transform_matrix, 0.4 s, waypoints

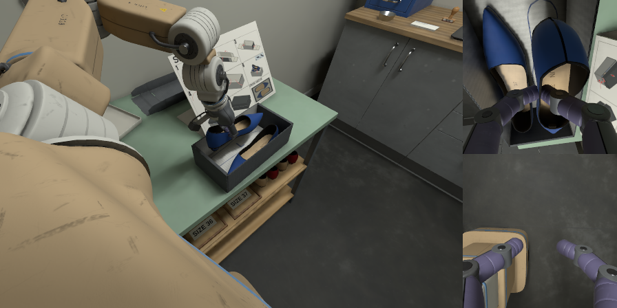R 400 -341 963, 20 0 -98, 0 -100 0, 36, tips 0 -26 146, 0 26 146. L 359 410 929, 32 8 -94, 1 100 9, 0, tips 0 7 145, 0 -6 146. Base. Head 49 50. Camera 70 59 1371, 42 49 -77, 76 -65 0
right matrix: 0.980 0.001 0.197 0.400 0.000 -1.000 0.004 -0.341 0.197 -0.004 -0.980 0.963; gripper: 0.036; thumb: 0.000 -0.026 0.146; index: 0.000 0.026 0.146
left matrix: -0.946 0.012 0.325 0.359 0.041 0.996 0.082 0.410 -0.323 0.091 -0.942 0.929; gripper: 0.000; thumb: 0.000 0.007 0.145; index: 0.000 -0.006 0.146
base: 0.000 0.000 0.000
head: 0.863 0.871

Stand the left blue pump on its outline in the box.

right matrix: 0.980 0.001 0.197 0.400 0.000 -1.000 0.005 -0.340 0.197 -0.005 -0.980 0.963; gripper: 0.035
left matrix: -0.944 0.012 0.329 0.359 0.041 0.996 0.082 0.411 -0.327 0.091 -0.941 0.862; thumb: 0.000 -0.014 0.133; index: 0.000 0.022 0.128
